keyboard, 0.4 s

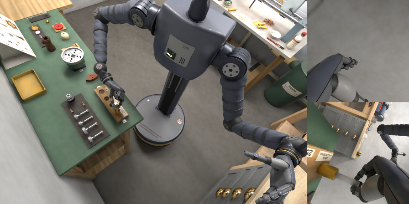R -106 836 403, -3 34 -94, 100 -1 -3, 4, tips 15 33 124, 16 60 125, 7 45 62, -10 42 56, -22 41 51. L 334 450 30, -100 -4 4, 3 23 97, 96, tips 15 12 123, 21 -106 124, 4 -106 125, -13 -107 122, -28 -104 102. Base. Camera 962, 10 88 46, 99 -12 0

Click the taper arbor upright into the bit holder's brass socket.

R> f27 x4
